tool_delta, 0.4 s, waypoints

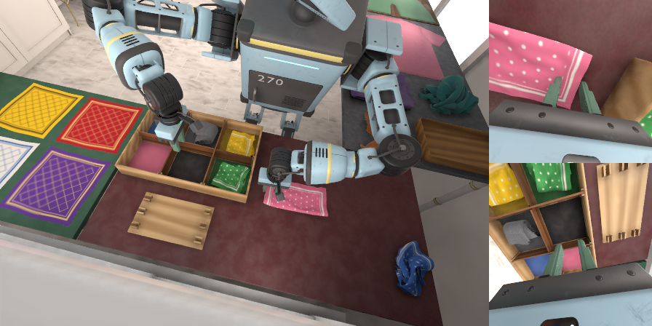R -160 591 413, 1 100 -1, -23 -1 -97, 29. L 168 780 347, 3 100 -1, -99 3 16, 34. Base. Camera 793, 7 86 51, 100 -9 0

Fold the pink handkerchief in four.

R500500500 L500495504500500500492
